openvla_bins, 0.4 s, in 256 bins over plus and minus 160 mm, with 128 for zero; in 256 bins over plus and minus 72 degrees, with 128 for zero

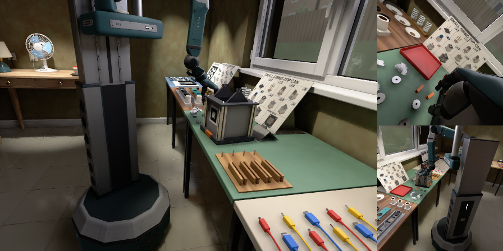R 111 -124 1069, -5 94 35, 97 -4 24, 36, tips 15 21 125, 24 72 125, 6 72 125. Base. Camera 1095, 5 -93 -36

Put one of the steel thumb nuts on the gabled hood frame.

126 170 144 128 128 128 96 128 128 128 128 128 128 128 128 128 128 128 128
